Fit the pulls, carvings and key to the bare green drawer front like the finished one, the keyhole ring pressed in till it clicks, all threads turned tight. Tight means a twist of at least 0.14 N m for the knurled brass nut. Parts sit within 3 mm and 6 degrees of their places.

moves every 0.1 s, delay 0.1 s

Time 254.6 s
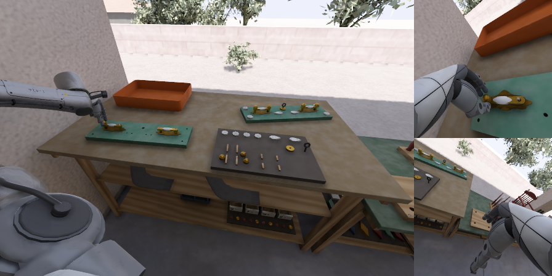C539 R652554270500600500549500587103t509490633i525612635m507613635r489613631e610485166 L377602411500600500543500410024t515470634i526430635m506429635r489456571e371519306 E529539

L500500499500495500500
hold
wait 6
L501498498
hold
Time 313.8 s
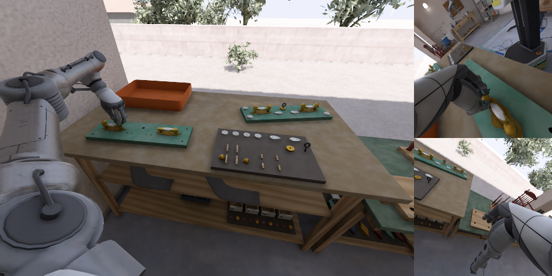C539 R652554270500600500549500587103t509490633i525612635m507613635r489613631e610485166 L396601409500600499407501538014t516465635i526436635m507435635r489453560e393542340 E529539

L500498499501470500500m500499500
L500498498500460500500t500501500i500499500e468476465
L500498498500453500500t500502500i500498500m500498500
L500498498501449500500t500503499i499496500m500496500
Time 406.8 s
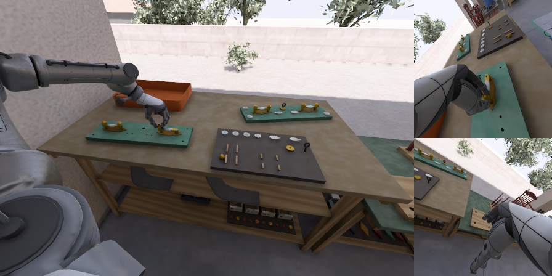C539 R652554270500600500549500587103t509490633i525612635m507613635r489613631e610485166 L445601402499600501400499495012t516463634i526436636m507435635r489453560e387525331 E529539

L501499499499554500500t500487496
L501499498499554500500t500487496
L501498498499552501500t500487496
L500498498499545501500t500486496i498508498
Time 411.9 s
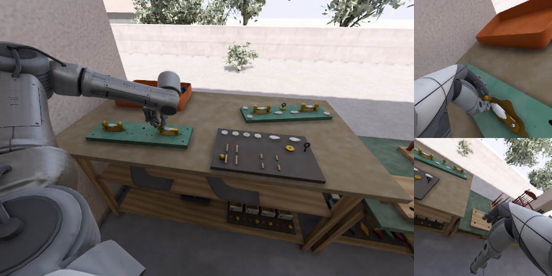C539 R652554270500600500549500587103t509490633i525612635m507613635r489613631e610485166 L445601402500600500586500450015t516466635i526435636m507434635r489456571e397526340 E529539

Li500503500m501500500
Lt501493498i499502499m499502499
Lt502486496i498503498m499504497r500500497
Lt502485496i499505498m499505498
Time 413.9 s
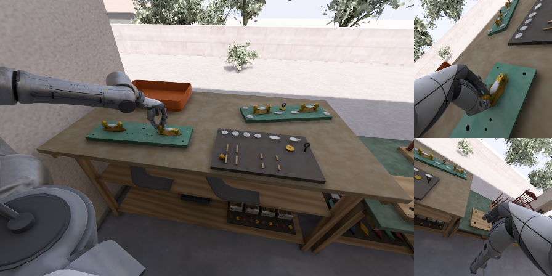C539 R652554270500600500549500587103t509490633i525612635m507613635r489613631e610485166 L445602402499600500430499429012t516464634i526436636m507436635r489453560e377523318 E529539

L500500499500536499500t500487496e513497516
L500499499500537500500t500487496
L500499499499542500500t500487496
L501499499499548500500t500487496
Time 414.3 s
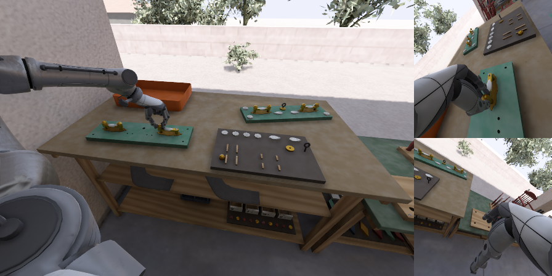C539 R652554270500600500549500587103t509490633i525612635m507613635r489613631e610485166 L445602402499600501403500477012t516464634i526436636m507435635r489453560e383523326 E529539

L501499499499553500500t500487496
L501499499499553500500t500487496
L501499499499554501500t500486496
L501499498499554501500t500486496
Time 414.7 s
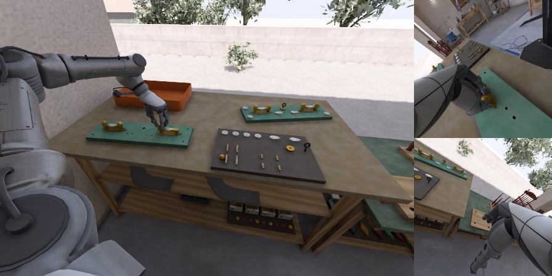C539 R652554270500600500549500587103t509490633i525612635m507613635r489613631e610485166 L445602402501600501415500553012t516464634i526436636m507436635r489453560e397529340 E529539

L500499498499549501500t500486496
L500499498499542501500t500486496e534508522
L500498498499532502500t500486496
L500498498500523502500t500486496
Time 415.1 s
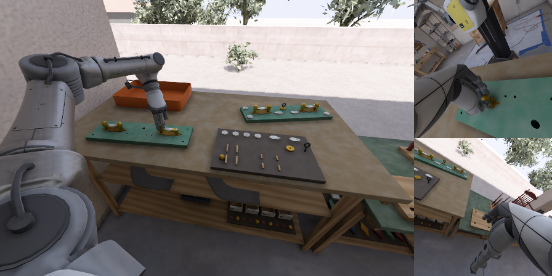C539 R652555270500600500549500587103t509490633i525612635m507613635r489613631e610485166 L445602402502600500461500592012t516464634i526437636m507436635r489453560e409533349 E529539

L500499498500514502500t500486496
Lt500486496
Lt500486496
Lt500486496
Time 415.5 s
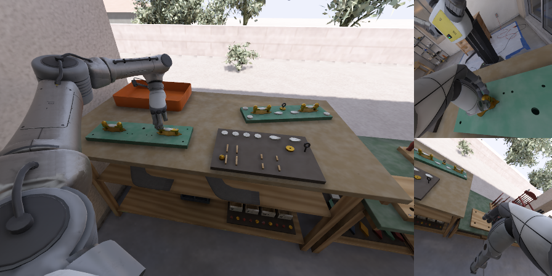C539 R652554270500600500549500587103t509490633i525612635m507613635r489613631e610485166 L445602402500600500473500596012t516465634i526437635m507436635r489453560e411534350 E529539

Lt500486496
L500498498500497500500t500493498i499503499m500502499
L500498498500491500500t500501500i500499500m500499500
L500498499500482500500e494497496
L500498499500473500500i500499500m500499500
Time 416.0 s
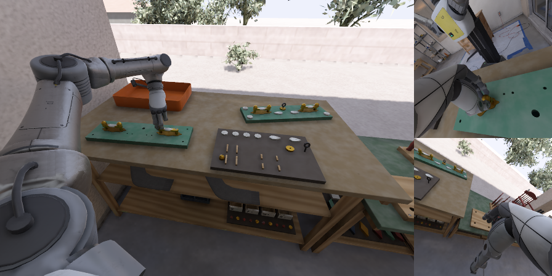C539 R652554270500600500549500587103t509490633i525612635m507613635r489613631e610485166 L445602402500600500464500593015t516466635i526436636m507435635r489453560e409533349 E529539

L499498499500462499500t500500499i500499500m500499500
L499499499501454499500t500501500i500499500m500498500e468489478
L499499499501449500500t499503500i500496500m500496500
L499498498500447500500t499504500m500497500
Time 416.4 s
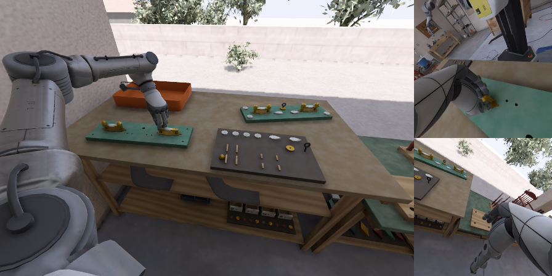C539 R652554270500600500549500587103t509490633i525612635m507613635r489613631e610485166 L445602402499600500418499557018t516467634i526434636m507433635r489453560e397529340 E529539

L500499498501447499500t500502500i500497500r500501503
L500499499501447499500t500499500r500501505
L499498499501451499500r500501506
L499498499502457499500r500501505
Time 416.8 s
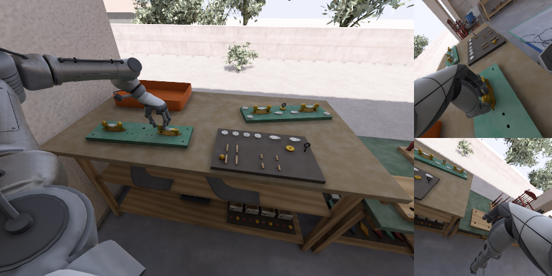C539 R652554270500600500549500587103t509490633i525612635m507613635r489613631e610485166 L445602402499600499401499483023t515469634i526430636m507431635r489454564e383524326 E529539

L500499499502461500500r500502505
L501499499501463500500i499500500m500499500r500502504
L501498499502465499500
L501499498502465500500
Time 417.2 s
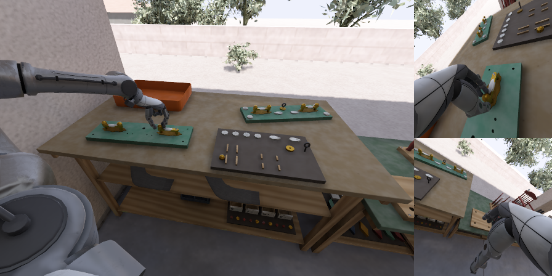C539 R652554270500600500549500587103t509490633i525612635m507613635r489613631e610485166 L445602403499600499427498432022t515469634i526430636m507430635r489456570e377523318 E529539

L501499498501462500500
L501499499501459500500
L501499499502455500500
L501499500502451500500e515503521
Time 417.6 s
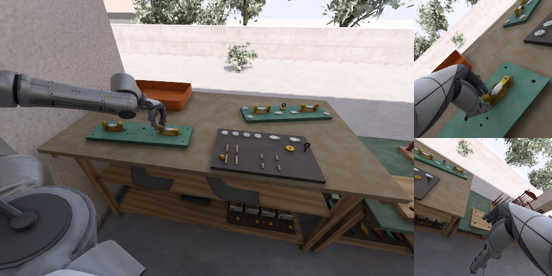C539 R652554270500600500549500587103t509490633i525612635m507613635r489613631e610485166 L445602402500600499476499403022t515469634i525430636m507430635r489457571e378524320 E529539

L501498500501448500500
L501498500500448501500e529502534
L500499499500451502500
L500498499500457502500
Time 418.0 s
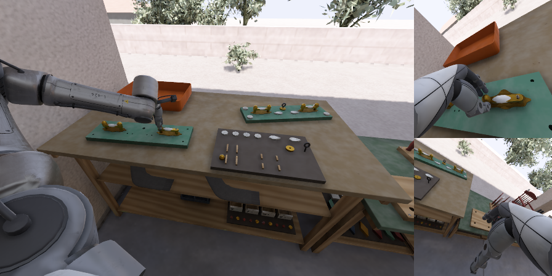C539 R652554270500600500549500587103t509490633i525612635m507613635r489613631e610485166 L445601402501600500549499413022t515469634i525430636m507430635r489457571e388525332 E529539

L500499499500466501500
L500500498499476501500e521499517
L501500498499484501500
L500499499500490501500
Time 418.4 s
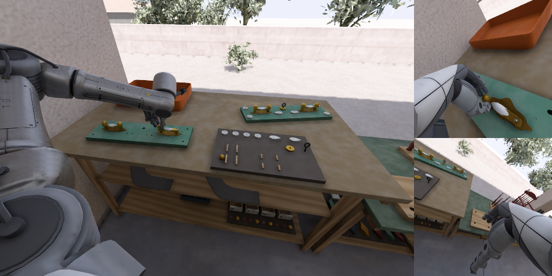C539 R652554270500600500549500587103t509490633i525612635m507613635r489613631e610485166 L445601402501600500582500443022t515469634i525430636m507430635r489457571e396525339 E529539

L500499499500494501500
hold
hold
hold
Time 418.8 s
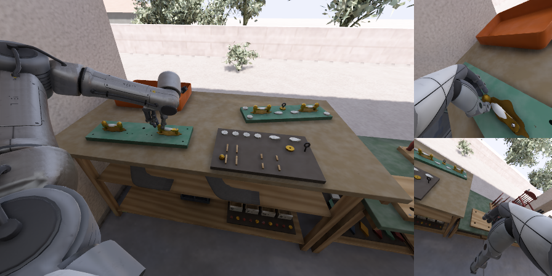C539 R652554270500600500549500587103t509490633i525612635m507613635r489613631e610485166 L445601402500600500586500450022t515469634i525430636m507430635r489457571e397525340 E529539

Lt501496500i500504500m500503500
Lt501494500i500506500m500505500
Li500506500m500505500
Lt500500499i500506500m500505500
Lt500498499i500502499m500501500
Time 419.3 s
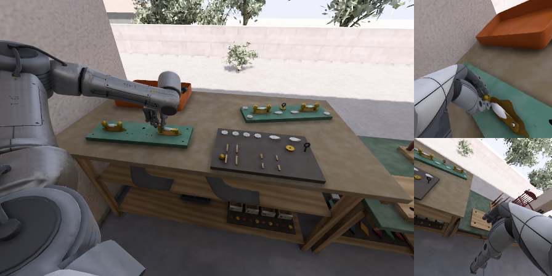C539 R652554270500600500549500587103t509490633i525612635m507613635r489613631e610485166 L445601402499600500586500450015t516466635i526435636m507434636r489457571e397525340 E529539

Lt501492498i499504498m500502499
Lt502485496i499506497m500504497r500500497
Lt502483495i499508497m500506497
Lt502484495r500500497
Lt501485496r500500497
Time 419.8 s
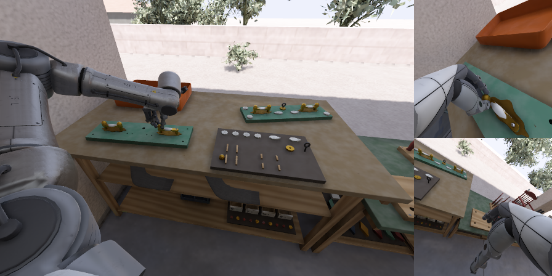C539 R652554270500600500549500587103t509490633i525612635m507613635r489613631e610485166 L445602402499600500586500450012t516464634i526436635m507435635r489457568e397525340 E529539

L499499500500502500500t501485496r500500497
L499499500500507500500t501485496r500500497
L499499500500516500500t501485495r500499497
L499499500500526500500t501485495r500499497
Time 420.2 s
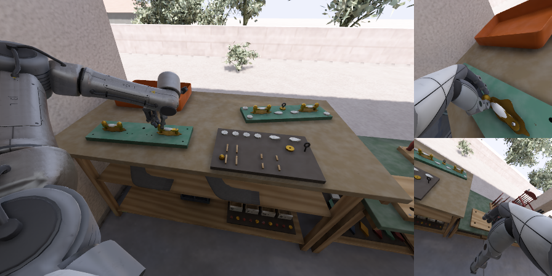C539 R652554270500600500549500587103t509490633i525612635m507613635r489613631e610485166 L445602402499600500582500443012t516464634i526436635m507435635r489456564e395525338 E529539

L499499500500536499500t502485495i498507498r500499497
L499499500500545499500t502485495r500499498
L499499499500552499500t502485495r500499499
L499499499500554499500t502485495r500498499
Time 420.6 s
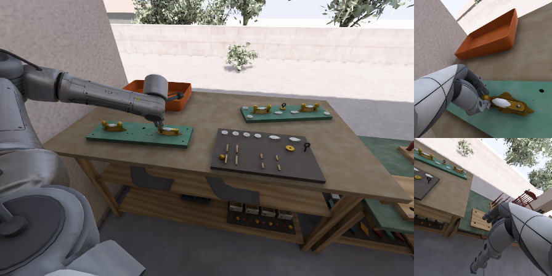C539 R652554270500600500549500587103t509490633i525612635m507613635r489613631e610485166 L445602402499600499538500408012t516464634i526436635m507436635r489455561e383525327 E529539

L500499499501552499500t502485496
L500499499501548499500t502485496
L499499499500545499500t502485496
L499499500500541499500t501485496
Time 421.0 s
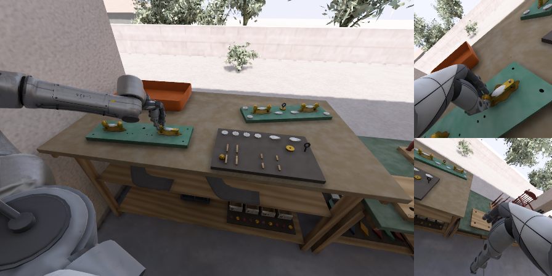C539 R652554270500600500549500587103t509490633i525612635m507613635r489613631e610485167 L445602402498600500465499406012t516464634i526436636m507435635r489453560e377523318 E529539

L500499500500538499500t501486495
L500500500500536499500t501485495
L500500499500536500500t501485495e511497514
L500499499500536500500t501485495
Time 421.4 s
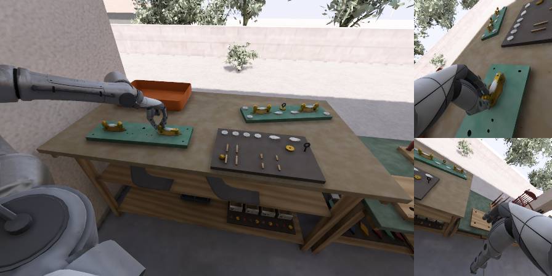C539 R652554270500600500549500587103t509490633i525612635m507613635r489613631e610485167 L445602403500600500421500439012t516464634i526436636m507436635r489453560e378522320 E529539

L500499499499539500500t501486496
L500499499499545500500t501485495
L501499499499551500500t501486496i498509497
L501499499499553500500t501486496
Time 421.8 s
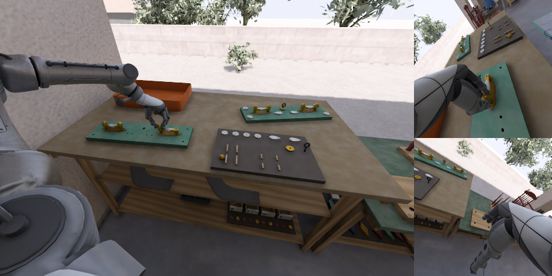C539 R652554270500600500549500587103t509490633i525612635m507613635r489613631e610485166 L445602403500600501400500496012t516464634i526436636m507435635r489453560e387525331 E529539

L501499498499554501500t501486496
L501499498499554501500t501485495
L501499498499553501500t501485495i499508497
L500499498499546501500t501485495e538510526
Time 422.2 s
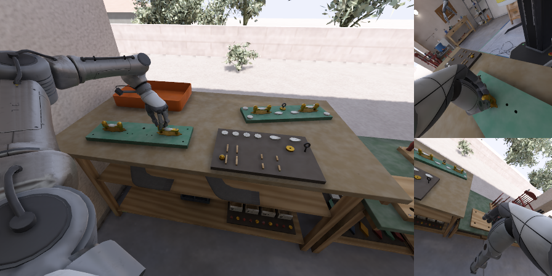C539 R652554270500600500549500587103t509490633i525612635m507613635r489613631e610485166 L445602402502600501427500568012t516464634i526436636m507436635r489453560e402532345 E529539

L500499498499537502500t501485495
L500498498499528502500t501485496e525501513
L500498498499519502500t501485496
L500498498500509502500t501485495
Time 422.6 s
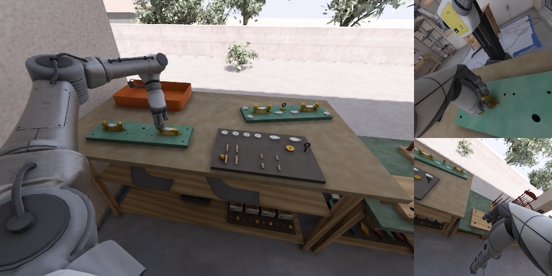C539 R652554270500600500549500587103t509490633i525612635m507613635r489613631e610485166 L445602402502600500468501595012t516464634i526436635m507436635r489453560e411533350 E529539

Lt502485495
L499498498500501501500t502485495
Lt502485495
L500499498t502485495
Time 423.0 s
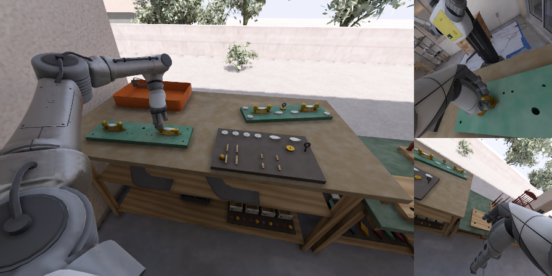C539 R652554270500600500549500587103t509490633i525612635m507613635r489613631e610485166 L445602402501600500473500596012t516464634i526436635m507436635r489453560e411533350 E529539

L500498498500498501500t501489497i499505499m499503499
L500498498500494501500t500497500i500502500m500501500
L500498498500487500500t500501500i500499500m500499500
L500498498500477500500
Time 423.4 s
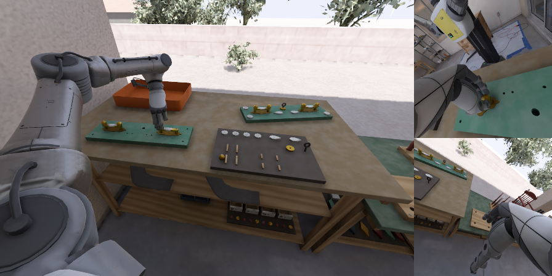C539 R652554270500600500549500587103t509490633i525612635m507613635r489613631e610485166 L445602402500600500467500594013t516465635i527436636m507436635r489453560e410533349 E529539

L499498498500468500500i500499500m500499500
L499498499500458500500t500500499i500499500m500498500e473491482
L499498499500451500500t500502500i500496500m500496500
L499498498501447500500t500503500m500497500
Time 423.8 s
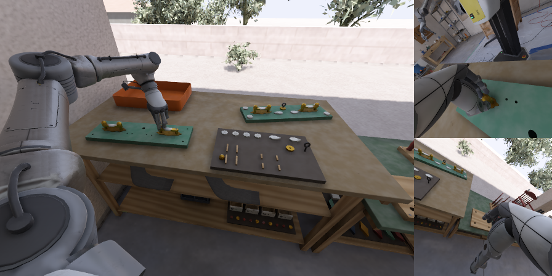C539 R652554270500600500549500587103t509490633i525612635m507613635r489613631e610485166 L445602402499600500424499565017t516467634i527434636m507434635r489453560e398530342 E529539

L499499498501447499500
L499499499501447499500t500501500r500502504
L499499499501448499500t500499500i499499500m500499500r500501505
L500499498501454499500r500501506
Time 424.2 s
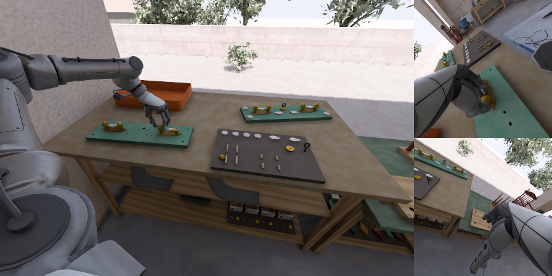C539 R652554270500600500549500587103t509490633i525612635m507613635r489613631e610485166 L445602403498600500400498493022t515469634i527431636m507431635r489454562e384525328 E529539

L500498498501459499500r500501506
L500498499501462500500r500501505
L501499499502464500500r500501504
L502499498502465500500r500501502
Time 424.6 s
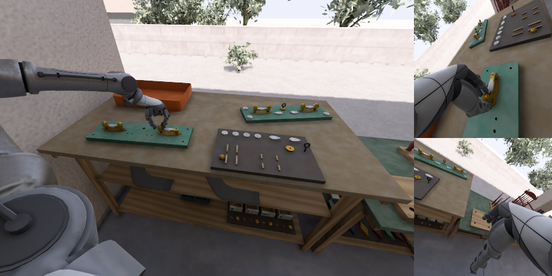C539 R652555270500600500549500587103t509490633i525612635m507613635r489613631e610485166 L445602403499600499422498437022t515469635i526430636m507430635r489456570e377523319 E529539

L502498498501463499500
L501499499501460499500
L501499499502457500500
L501499499501453501500e512501517
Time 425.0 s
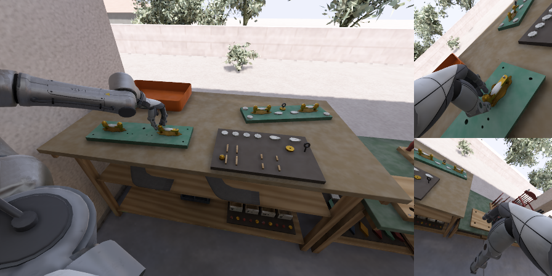C539 R652554270500600500549500587103t509490633i525612635m507613635r489613631e610485167 L445602402500600499468499405022t515468635i526430636m507430635r489456571e377524319 E529539

L500499500501449500500
L501498500501447500500
L500499499500448501500
L500498499500454502500e533502533
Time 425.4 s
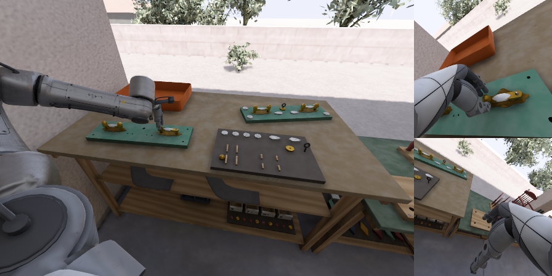C539 R652555270500600500549500587103t509490633i525612635m507613635r489613631e610485166 L445602402501600500541499409022t515468635i526430636m507430635r489456571e386525330 E529539

L500499499500461502500
L500500498499471501500
L500500498499480501500
L500500499499487501500
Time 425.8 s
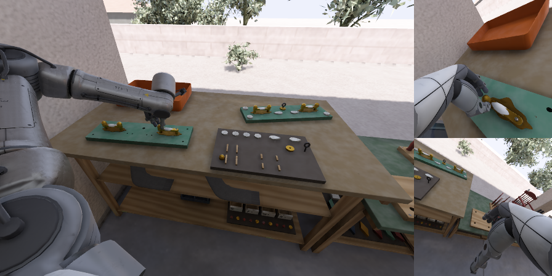C539 R652554270500600500549500587103t509490633i525612635m507613635r489613631e610485166 L445602402501600500581500441022t515469635i526430636m507430635r489456571e395526338 E529539

L500500499499492501500
L499499499500496500500
L500499499500499500500
hold
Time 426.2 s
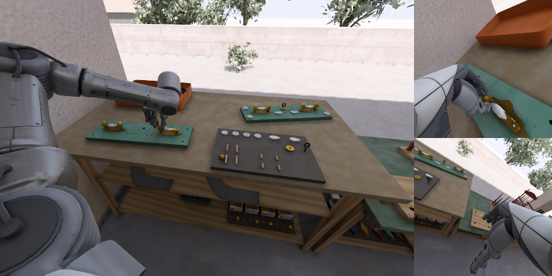C539 R652554270500600500549500587103t509490633i525612635m507613635r489613631e610485166 L445602402500600500587500450022t515469635i526430636m507430635r489456571e397526340 E529539

hold
Lt500498500i500502500m500501501
Lt501494500i500506500m500504501
Li500506500m500505500
Lt500499500i500506500m500506500
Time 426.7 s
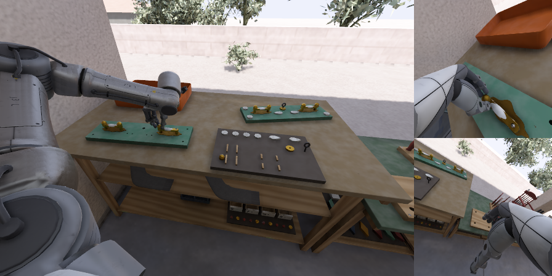C539 R652554270500600500549500587103t509490633i525612635m507613635r489613631e610485166 L445602402500600500586500450016t516466635i526435636m507434636r489456571e397526340 E529539

Li500507499m500506499
Lt501493498i499503499m500503499
Lt502486496i499504498m499504497r500500497
Lt502481494i498506497m499505496
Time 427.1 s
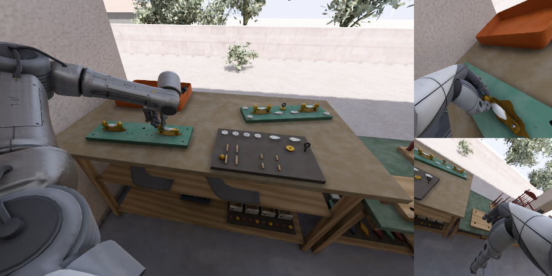C539 R652554270500600500549500587103t509490633i525612635m507613635r489613631e610485166 L445602402500600500586500450013t516466635i526437636m507436636r489456570e397526340 E529539

Lt502483495r500500497
Lt502484495r500500497
Lt501484495m500505498r500500497
L499499499500505500500t501484495r500500497
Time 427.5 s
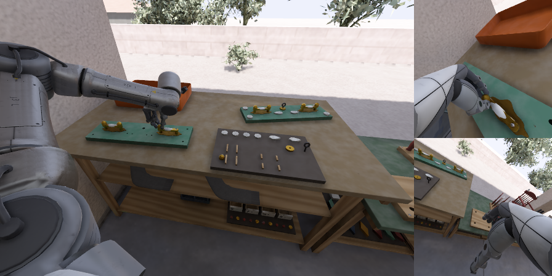C539 R652554270500600500549500587103t509490633i525612635m507613635r489613631e610485166 L445602402500600500586500450012t516464634i525437635m506436635r489456566e397526340 E529539

L499499499500511500500t501484495r500499497
L499499499500521500500t501484495r500499497
L499499500500531500500t501485495i499508497r500499497
L499499500500541499500t501485495r500499498
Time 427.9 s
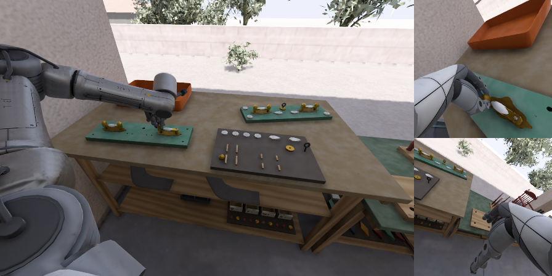C539 R652554270500600500549500587103t509490633i525612635m507613635r489613631e610485166 L445602402499600499568500427012t516464634i526437635m506436635r489455562e391526335 E529539

L499499499500549499500t501485495r500499498
L499499499500553499500t501484495r500499499
L499499499500554499500t501485495i498507498r500499499
L499499499501551499500t501485495
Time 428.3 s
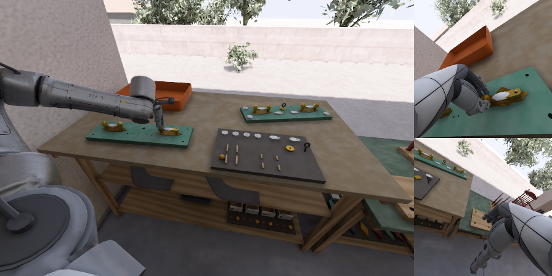C539 R652554270500600500549500587103t509490633i525612635m507613635r489613631e610485166 L445602402499600499500499400012t516464634i526437635m506436635r489454560e379525323 E529539

L499499499501547499500t501485496
L499499500500543499500t500485495
L499499500500539499500t500485495
L499499500500536499500t500485495i499508497
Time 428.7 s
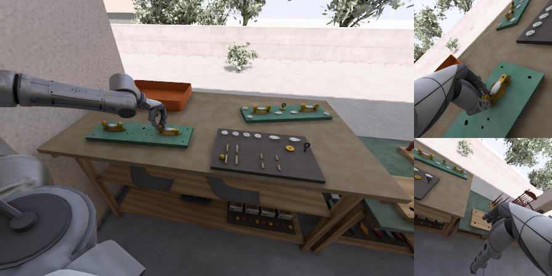C539 R652554270500600500549500587103t509490633i525612635m507613635r489613631e610485167 L445602402499600500440499420012t516464634i526436636m506436635r489454560e376523318 E529539

L499499500500536499500t500485495e510495511
L500499500499537499500t500486496i498509497
L501499500500537500500t500486496
L501499499499541500500t500486495e518510526
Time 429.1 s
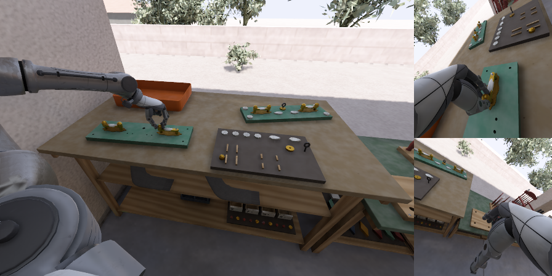C539 R652554270500600500549500587103t509490633i525612635m507613635r489613631e610485166 L445602402499600501408500462011t516463634i526436635m506436635r489454560e381522323 E529539

L501499499499548500500t500486495
L501499499499553499500t500486496
L501498499499554499500t500486496
L501498499499554500500t500486496e542515538
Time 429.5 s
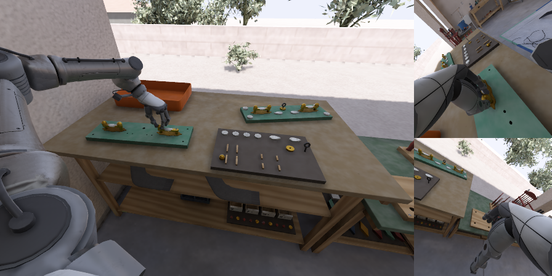C539 R652554270500600500549500587103t509490633i525612635m507613635r489613631e610485166 L445602402500600501406500535011t516463634i526436636m506436635r489454560e392529337 E529539

L501499498499554501500t499486496
L501498498499550501500t499486496
L501498498499542501500t499485495e534508522
L501498498499532501500t499485495m500504499
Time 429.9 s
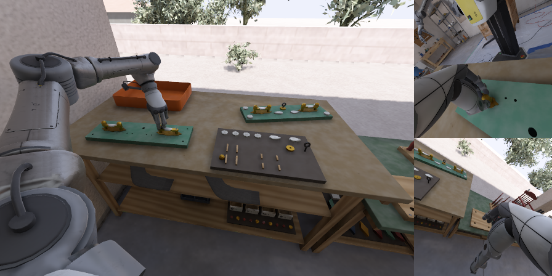C539 R652554270500600500549500587103t509490633i525612635m507613635r489613631e610484166 L445602402501600500452500588011t516464634i526436635m506436635r489454560e407533347 E529539

L500498498500523501500t499485495e519500510
L500498498500513501500t499485495
L500498498500506501500t499485495
Lt499485495
